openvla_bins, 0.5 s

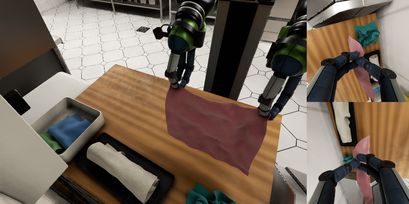R 60 -45 464, -7 88 47, 56 -35 75, 0, tips 0 -6 141, 12 6 144, -12 6 144. L 238 19 384, -13 86 50, -77 23 -59, 0, tips 0 5 142, 12 -6 144, -12 -6 144. Base. Camera 600, -7 -69 -72

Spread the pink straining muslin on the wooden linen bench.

128 128 128 128 128 128 0 128 128 128 128 128 128 128 128 128 128 128 128 128 128 128 0 128 128 128 128 128 128 128 128 128 128 128 128
